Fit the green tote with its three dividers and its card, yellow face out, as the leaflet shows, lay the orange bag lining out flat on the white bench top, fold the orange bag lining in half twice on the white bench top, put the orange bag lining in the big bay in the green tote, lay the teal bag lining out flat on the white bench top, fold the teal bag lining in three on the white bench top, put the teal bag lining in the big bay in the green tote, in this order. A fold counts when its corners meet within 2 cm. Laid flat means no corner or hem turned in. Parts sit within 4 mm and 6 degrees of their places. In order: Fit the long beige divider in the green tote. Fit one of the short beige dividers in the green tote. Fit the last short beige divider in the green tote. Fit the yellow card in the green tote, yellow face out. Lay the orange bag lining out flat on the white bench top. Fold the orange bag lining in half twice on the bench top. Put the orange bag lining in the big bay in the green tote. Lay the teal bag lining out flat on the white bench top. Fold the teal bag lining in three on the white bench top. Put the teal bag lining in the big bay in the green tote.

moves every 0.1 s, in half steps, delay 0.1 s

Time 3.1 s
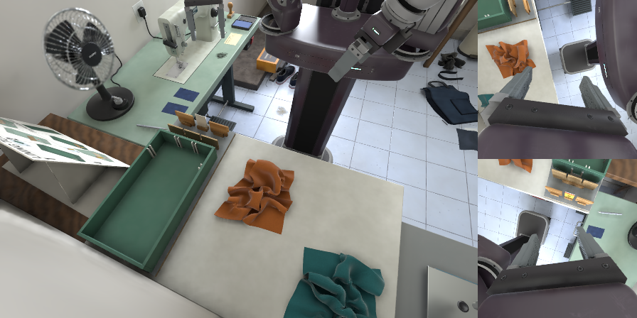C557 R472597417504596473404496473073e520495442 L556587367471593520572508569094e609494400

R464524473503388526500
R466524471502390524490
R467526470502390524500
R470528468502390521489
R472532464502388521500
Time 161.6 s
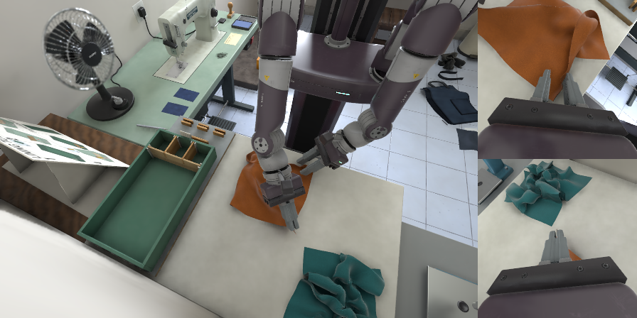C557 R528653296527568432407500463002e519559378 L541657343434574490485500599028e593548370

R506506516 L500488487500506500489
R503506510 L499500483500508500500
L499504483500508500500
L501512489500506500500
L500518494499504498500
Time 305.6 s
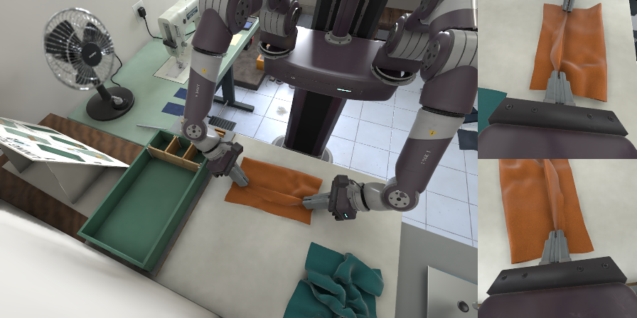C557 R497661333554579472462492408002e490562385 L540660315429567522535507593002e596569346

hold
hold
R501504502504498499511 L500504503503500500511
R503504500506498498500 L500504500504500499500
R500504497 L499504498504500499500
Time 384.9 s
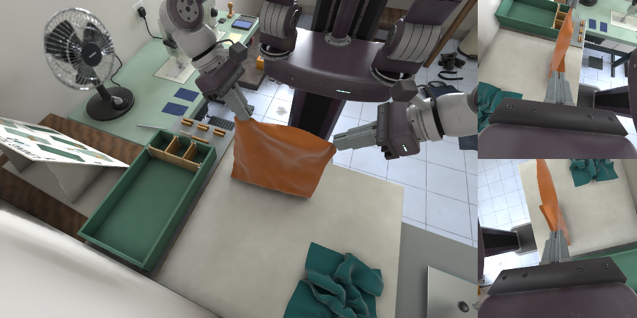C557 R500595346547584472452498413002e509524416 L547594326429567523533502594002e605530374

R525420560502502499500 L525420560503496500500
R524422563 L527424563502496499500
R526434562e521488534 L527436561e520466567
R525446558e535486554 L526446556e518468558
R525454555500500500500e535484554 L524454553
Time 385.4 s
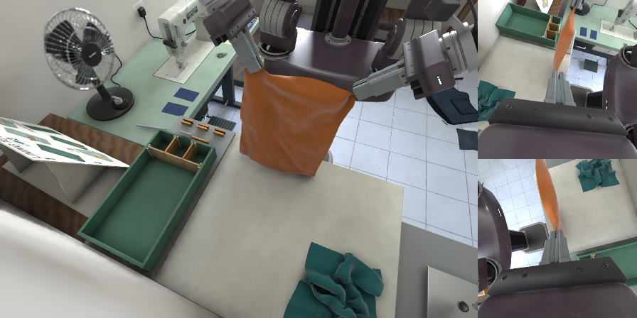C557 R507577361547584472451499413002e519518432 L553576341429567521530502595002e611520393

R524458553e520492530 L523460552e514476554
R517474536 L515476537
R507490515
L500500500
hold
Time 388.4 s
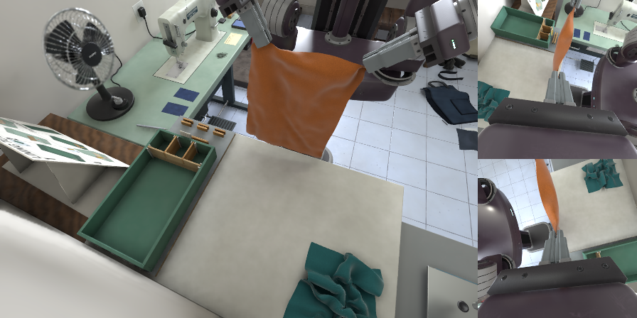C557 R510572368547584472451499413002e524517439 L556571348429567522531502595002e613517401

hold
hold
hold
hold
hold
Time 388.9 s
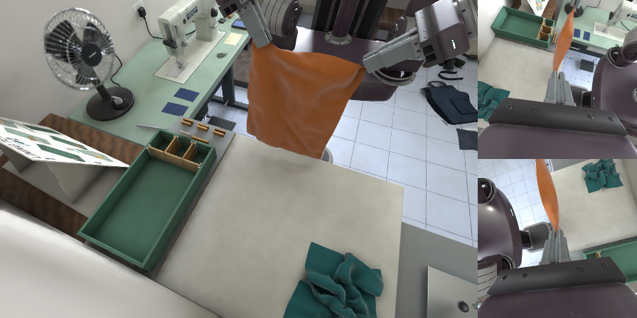C557 R510572368547584472451499413002e524517439 L556571348429567522531502595002e613517401

hold
hold
R501500504 L503500503
R502506514 L509504511
R504514523 L514512517
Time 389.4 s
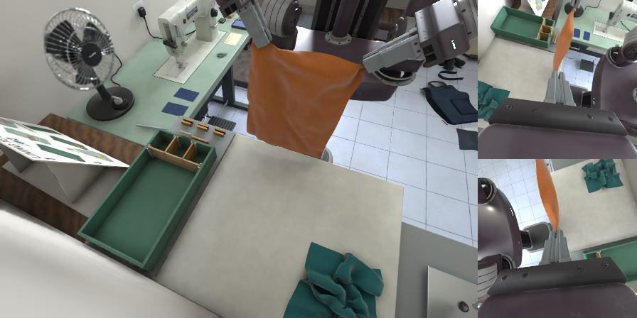C557 R510572369547584472451499413002e524517440 L557571349429567522531502595002e613517402

R501526510e508502509 L508526506e500492497
R493538488 L497540487e494492471
R481550459 L484552459
R473560437 L474560438
R469566426 L468564428
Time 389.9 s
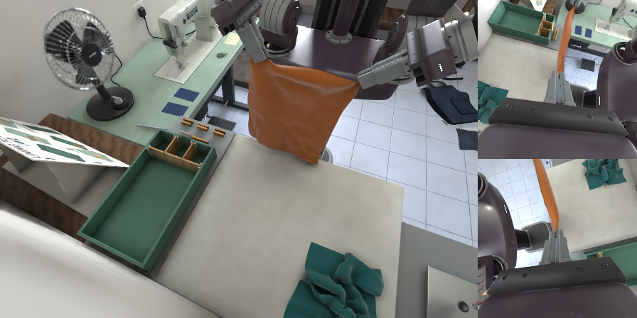C557 R507583364547584473451499413002e519518433 L555582343429567523531501595002e611518392

R469568426498504501500 L468568428
R469570429 L469570429498496501500
R469572429497504500500 L469572429
R469574426497504500500 L468572428497494500500
R469574426498504501500 L469572426
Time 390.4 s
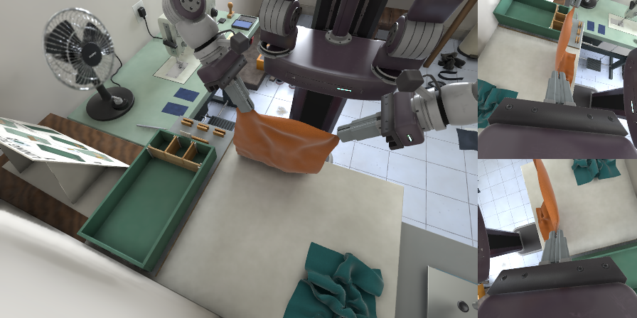C557 R499602344547584472449500414002e507527413 L546601324429567522530501595002e604528368

R469574429498506501500 L469574429498494501500
R469574429497508503500 L469576429498492501500
R470578431497508503500 L470576431498490501500
R472578432497510500500 L470576431497490500500
R472578432497510500500 L469578432497490500500
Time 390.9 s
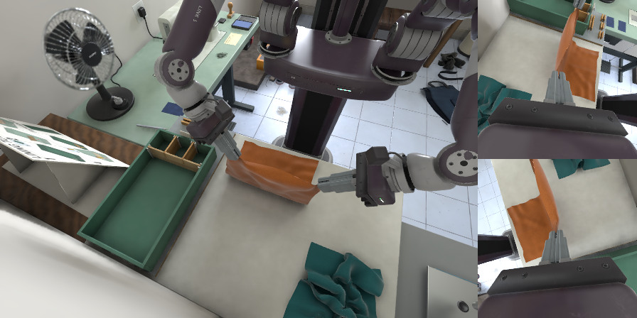C557 R491623326545584470445500417002e497543395 L538622305428567518525500597002e597545350

R469578432498510501500 L469578432498488501500
R470578434498512501500 L472578432497488503500
R472576435497514500500 L473576434497488503500
R474572438496518501500 L473572439498484501500
R475568443497520503500 L474566444497482500500
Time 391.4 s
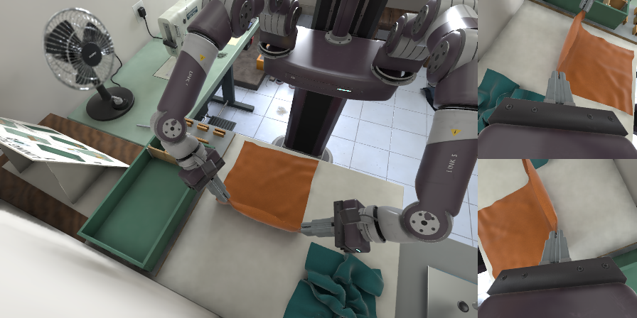C557 R483644308542584465436500423002e491565382 L530643288426567512516500599002e592568337

R477562448498522501500 L477560448497484500500
R480558451498522501500 L480556451498486501500
R482550457497522500500 L482550457498486501500
R483540464497522500516 L486540465498488501516
R487522475498520501500 L489522475498490501500
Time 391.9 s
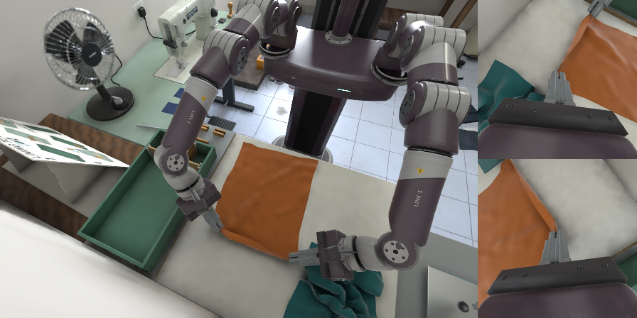C557 R477659296535584458423500436018e489583376 L525658276426567503505500600014e589588332

R492508481498520501512 L492508481498490501516
R490500479498524501500 L492500481498486501500
R489500475498530501500 L491498476497484500500
R486492470498534501500 L488490471497482500500
R487480472498534501500 L488482471498482501500
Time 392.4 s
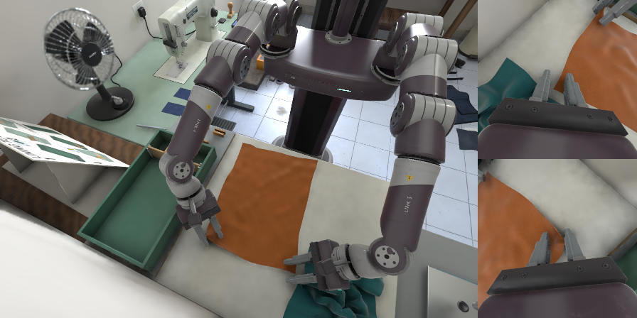C557 R474660289524584451410499455030e491585374 L522659269426567494493501600030e588592332

R494462487 L494464487
R505448509498500501500 L502448509498498501500
R523448543497474500500 L516448547500512500500
R540458576497456497500 L530458582500524500500
R553468597497446497500 L537468603500530500500
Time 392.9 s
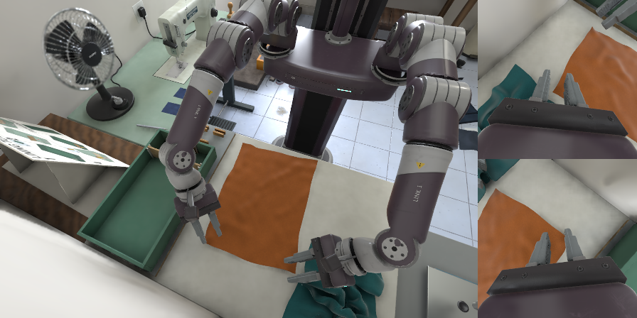C557 R477650295527583451414498449030e492572378 L524649275425566496496502600030e589577335

R555476605497442497510 L540476613502532499510
R557484609497446497500 L541486614502536499500
R554492611499450496510 L544492615502540499519
R554496611500452497500 L547496615502542499500
R548498603502456496500 L543498607504540499500
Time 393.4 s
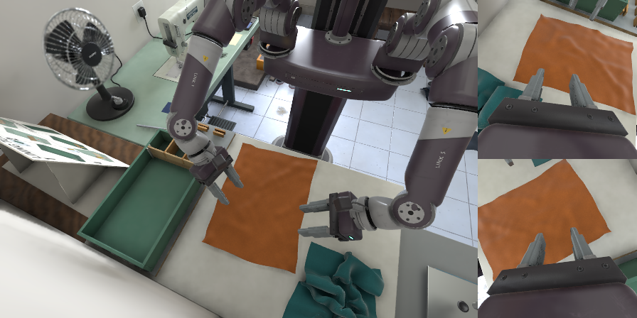C557 R492646323548581466445497416051e494557388 L535645304428567517526503596051e594560343

R531498568503472497500 L528498571504526499500
R513500528502488499500 L510500528503512500500
R504500505502496499500
R501500502 L501500502
R498502501501498502500 L501502504
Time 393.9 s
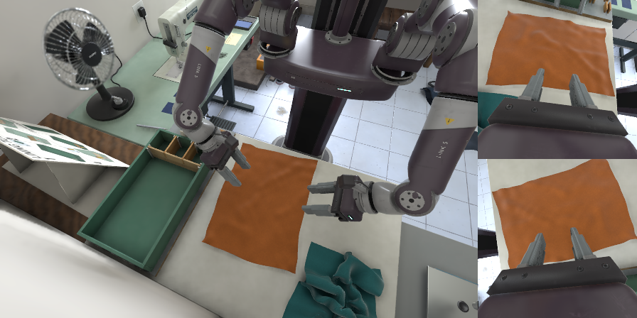C557 R495646331552581473456498410051e494555391 L538645312430567527537502593051e595559344

R488522502505494509500 L491520508500498500500
R476546499507488518500 L479544512499496498500
R468560496508486522500 L475556513500496497500
R469560495508486522500 L476556512502496499500
R483550499506492516500 L486548509
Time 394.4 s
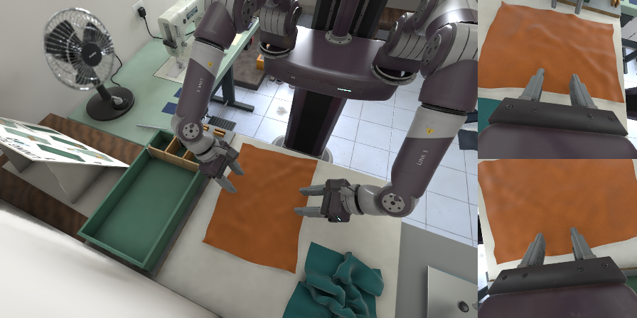C557 R489658330543589483466499406051e493563385 L533656314430567526535500594051e591566342

R496538501 L497538505498498501500
R501520504 L501520502
R500506503500500500500 L501506502
hold
hold
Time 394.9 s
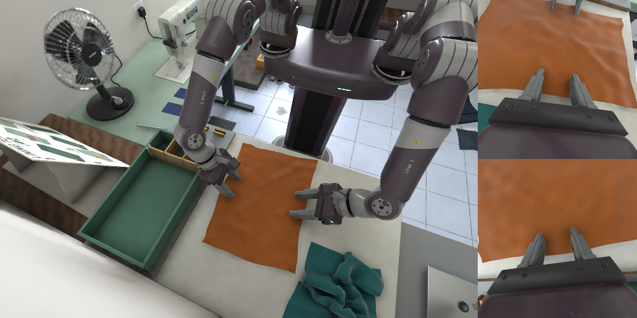C557 R489663330541590485467499406051e493566384 L533661315430567525534501594051e590569341

hold
R501506502500500500500
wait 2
R500506500502500499490 L501504502500500500490
R500506500502500499490 L500504503500500500490
R501506502500500500492 L500504503499500498490
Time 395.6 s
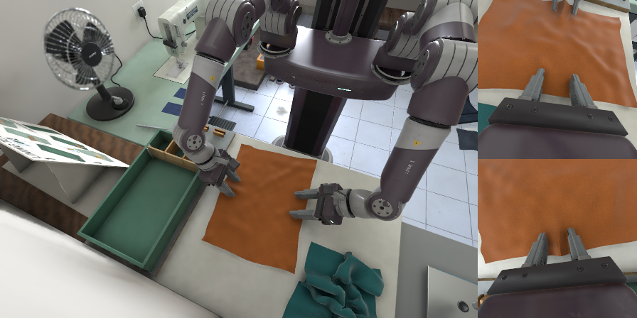C557 R489663330541590486467500406041e492567383 L533661315429566525534501594041e590570341

R501506502498500501490 L501504502499500498490
R503506503500500500492 L501504502499500498490
R503506503502500499490 L501504502500500500490
R503506503502500499490 L501504502500500500490
R503506503500500500490 L501504502500500497490
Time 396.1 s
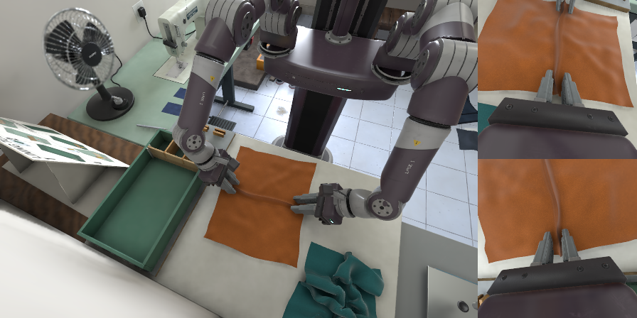C557 R489663330541590485467500406015e492567383 L533661315429566525534501594021e590570341

R503506503500500500494 L500504503500500497490
R503506503502500499494 L500504503500500500494
L500504503500500500494
R503504503500500500500 L501502502499500498500
hold
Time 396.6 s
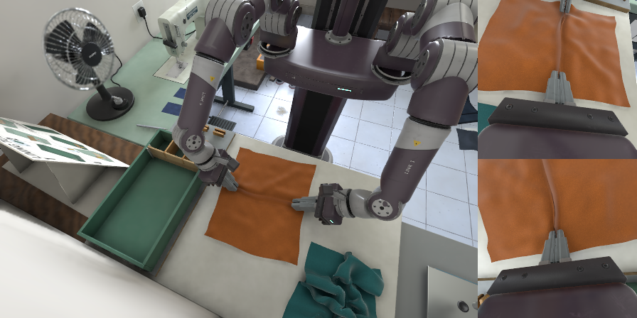C557 R489663330541590485467500406003e492566384 L533661315430567525534501594003e590569341

R503502503
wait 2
R501476502 L501476502
R499450498 L502450496
R498426491 L501424486499502498500
R498414486501502502500 L502414477500504500500
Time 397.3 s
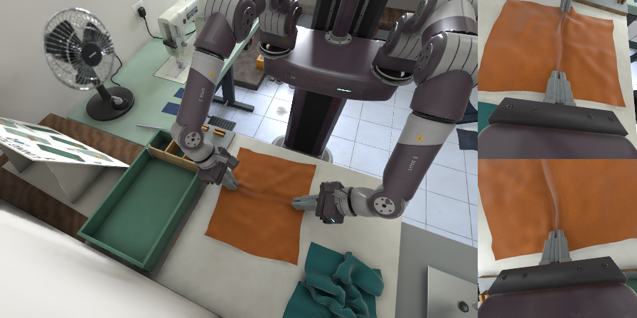C557 R488656329541590485467500406003e493561385 L533655314430567525534501594003e591563343

R499404477501506502500 L501404467500506500500
R500398472500506500500 L501400460500506500500
R501400476500506500500 L499400464500506500500
R503402482500504500500 L500404472500506500500
R504404486500504500500 L502404477500506500500
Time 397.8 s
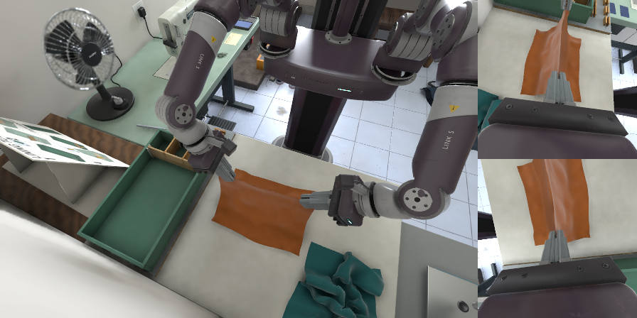C557 R488631323539590484462500407003e497550388 L533629305431567528538501592003e593554345

R504412489499504498500 L501410483
R503444495 L502444490
R500478500502500499500 L502478499
L500498500
hold
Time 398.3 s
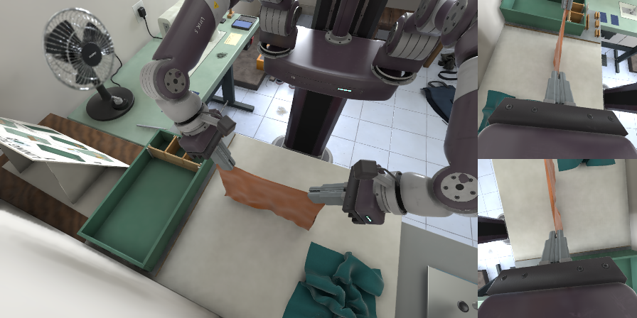C557 R488616321540590483460500408003e498547389 L533615302432567529540501591003e594551345

hold
L503498503500502500500
hold
L501498502500500500500
R501500502
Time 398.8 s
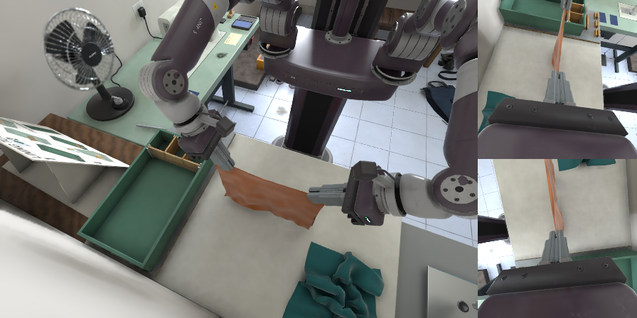C557 R488616321540590483461500408003e498547389 L533615302432567530541501591003e594551345

hold
L503498503
hold
hold
hold
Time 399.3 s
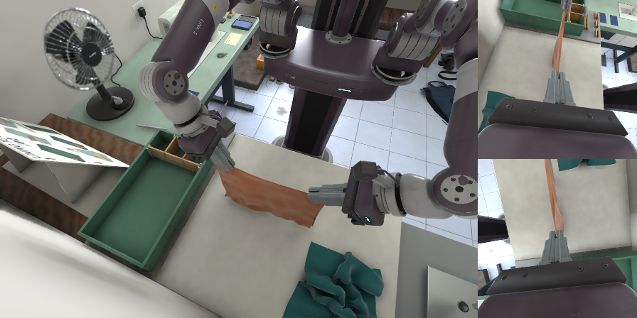C557 R488617321540590483461500408003e498547389 L533615302432567530541501591003e594551345

hold
hold
hold
hold
hold
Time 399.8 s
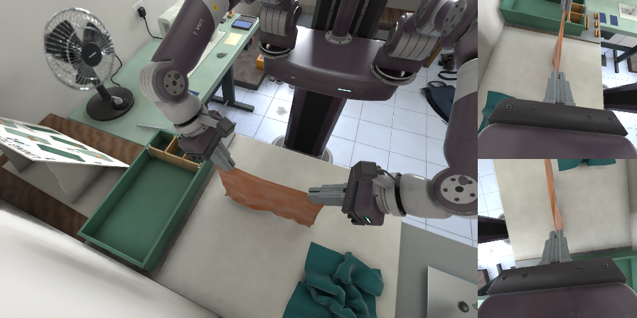C557 R488617321540590483461500408003e498547389 L533615302432567530541501591003e594551345

hold
hold
hold
hold
hold
R511520525 L512520524
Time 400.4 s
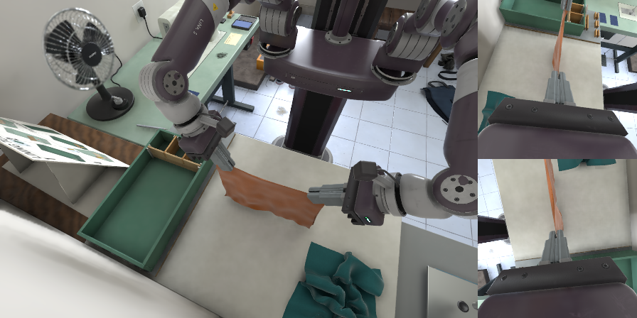C557 R488617321540590483461500408003e498547389 L533615302432567530541501591003e594551345

R520542549 L523544549
R526556565 L531558565
R528562571 L532564570
R529570572 L532570570
R528572571 L532572569
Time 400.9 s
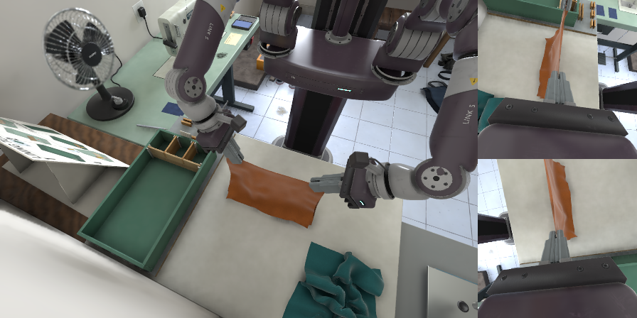C557 R495632336540590483461500408003e501542396 L539630317432567529540501591003e596548350

R528568568 L531568568
R527564566 L531564565
R525560560 L529560559502502499500
R521556556 L525556555
R520552551 L524554550
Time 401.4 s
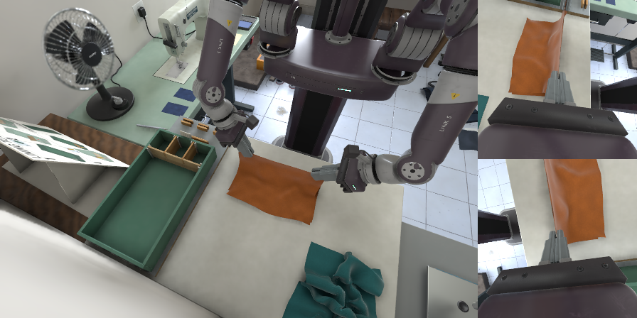C557 R502649352540590483461500408003e502544400 L547648333432567530541501591003e598551351

R519548547 L523548546
R516538541 L521540540
R513528534 L517530533
R507516520 L511516519
hold
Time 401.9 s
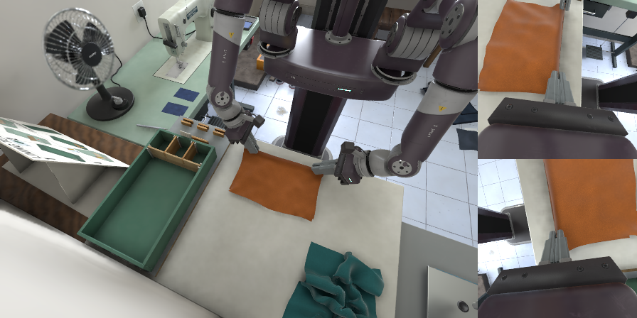C557 R506659362540590483461500408003e501547401 L551657342432567530541500591003e599556351

R498498501
L502498499
R498498501500500500518 L503498500499500498518
R502498509 L506500508
R507500520498500501518 L508500519500500500521
R516500534 L513500534
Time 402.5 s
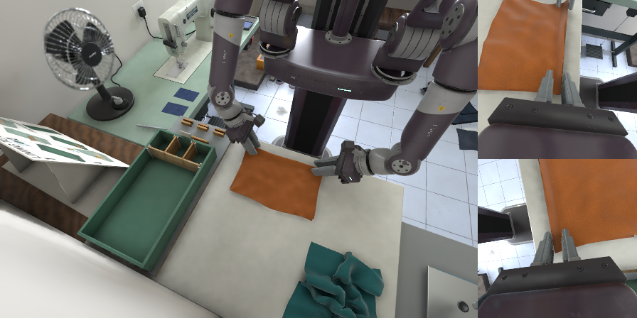C557 R507659364540590483461500408033e502547402 L552658344432567530541500591032e599555352

R519494539500502500500 L517494538
R514472517499506496500 L509474514500494500500
R508450488497510490500 L495452478500486500500
R504438458493516482500 L481442443502478499500
R501440442492520478500 L474446425502474499500
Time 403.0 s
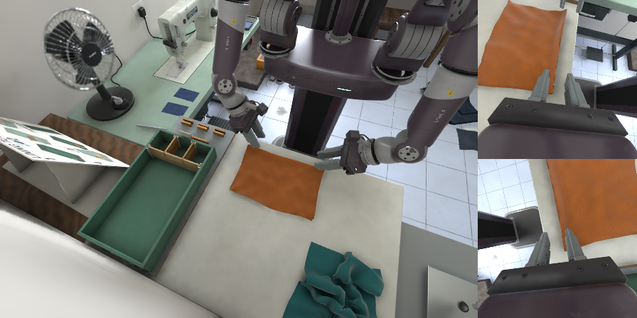C557 R510651364544587477454500411033e504541407 L552650343430567524532500595032e601548356

R499462459494514484500 L482466447500482500500
R500484484
L500498500
hold
R503502497499500498480 L495502504500502500481
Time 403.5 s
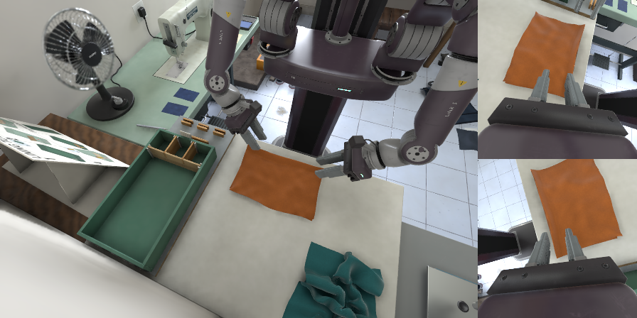C557 R510646359548583472448501414033e503541407 L550646336428567518524500597032e601546357

R516518481497498500500 L473516515500506500500
R527534467498494501470 L451530526501512502479
R533544465498492501500 L446540529500514503500
R532544473497492500500 L455542527498512501500
R526540497 L476538528
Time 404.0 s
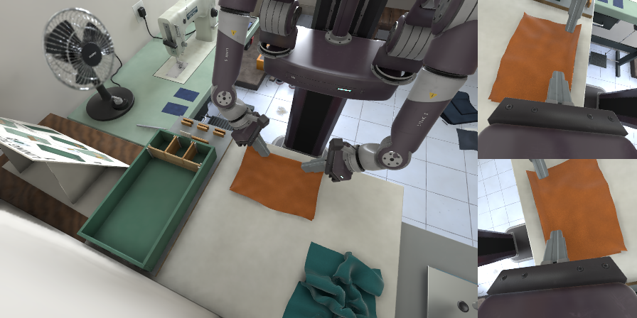C557 R516655352550583474453500412000e504548399 L539654341430567525533500594000e593553355

R519532516 L497530531
R512520529 L513520531
R506510535 L519512529
R498506535 L525506523
R491506533 L531504518
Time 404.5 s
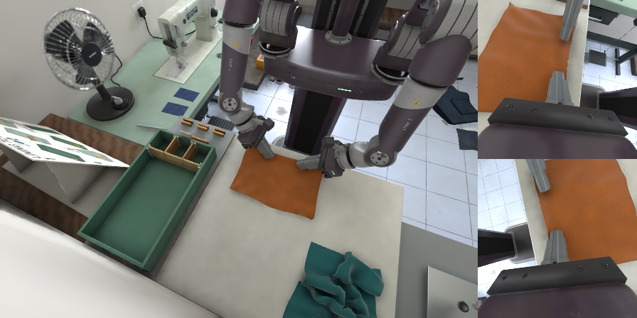C557 R518661358550582473453499412000e504551400 L542659348430567525534500594000e593556355

R482504531 L536502509
R474502528 L538500499
R467500526 L540500492500502500500
R466500521501500502500 L538498486500500500500
R476500512 L522480476500490500500
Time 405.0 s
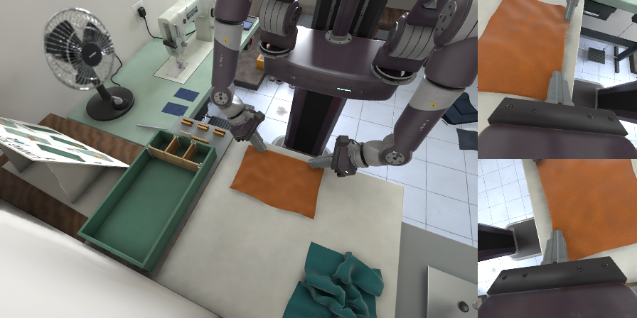C557 R511661365550582473453499412000e499551404 L552660347430567525534500594000e599556354

L506462466500482500500
R500498503 L490462451500476500500
L478472437500472500500
L471478428500470500500
L470480424500468500500
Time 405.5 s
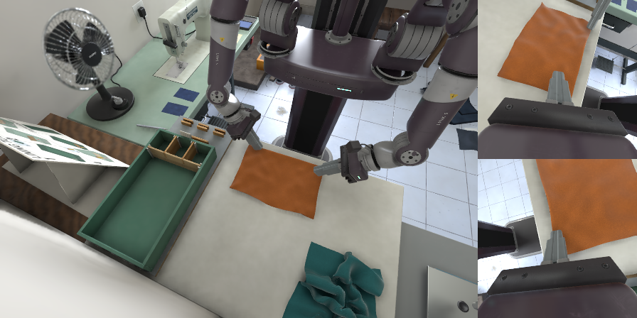C557 R510661366549583473453500412000e498551404 L549652333426567509512500599000e600551355

L471478422500468500500
L474480428499472498500
L483484455497482500500
L494494484498492501500
hold
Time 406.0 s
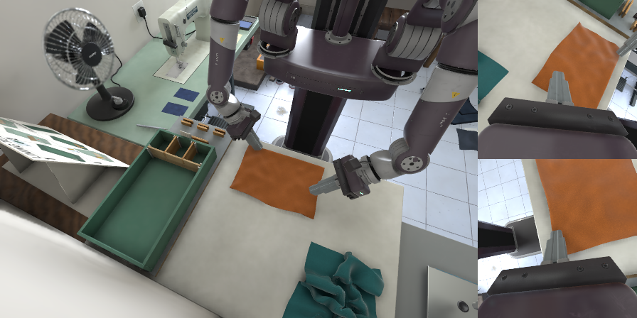C557 R510661366549583473453500412000e498551404 L543648319426567495493500600000e598550355

hold
R499492496500530500500 L492510496500530500500
R497486490500560500500 L485522492500560500500
R497486490500572500500 L488530489500572500500
R495490491500572500500 L492528491500572500500
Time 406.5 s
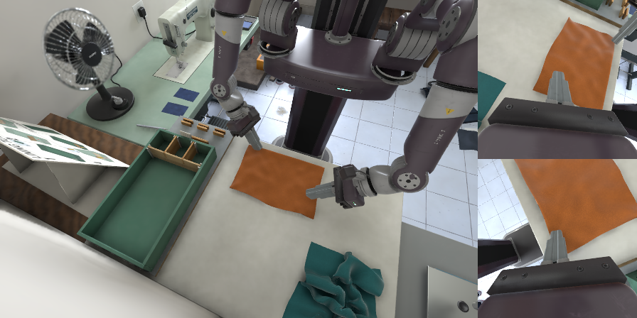C557 R509660364538583458426500433000e503548409 L541652317428567520527500596000e596559345

R494492492501572502500 L493526495500572500500
R493496495501568502500 L496526498500568500500
R496512498500544500500 L498532501500542500500
R498526501e503522495 L500534503
R498520501500502500500 L500522503498502501500
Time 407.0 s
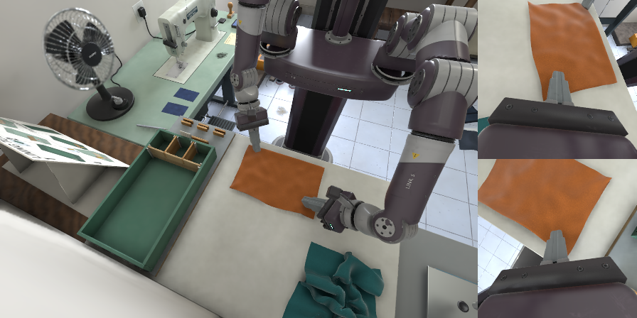C557 R508662362515583447404500472000e511549415 L540661316445567550567499574000e590578336

hold
hold
hold
hold
R501506502 L498504501499498498500
hold
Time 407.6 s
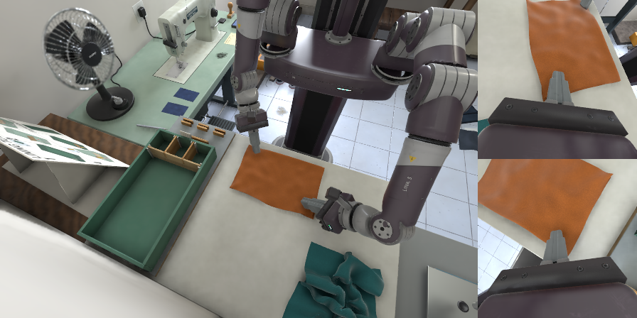C557 R508662362515583447404500473000e511550415 L540661316445566550567500574000e590578336

hold
R487506466503486500500 L521506503500484500500
R473506434503474500500 L541506505500468500500
R467506418500468500500 L546506508499460498500
R466506419500468500500 L540506513500460497500
